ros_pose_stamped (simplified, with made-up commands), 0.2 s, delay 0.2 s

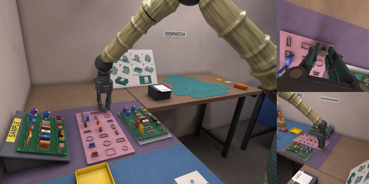R 801 -449 34, 1 0 -100, -91 -41 -1, 26. Base. Camera 650 370 448, -3 -93 -37, -100 1 6
pose: {position: {x: 0.8014, y: -0.4485, z: 0.0335}, orientation: {x: -0.840, y: 0.543, z: -0.001, w: 0.003}}
gripper: {position: 0.0260}
base: {forward: 0.0000, left: 0.0000, turn_left: 0.000}

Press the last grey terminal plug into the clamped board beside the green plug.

pose: {position: {x: 0.8011, y: -0.4482, z: 0.0292}, orientation: {x: -0.840, y: 0.543, z: -0.002, w: 0.003}}
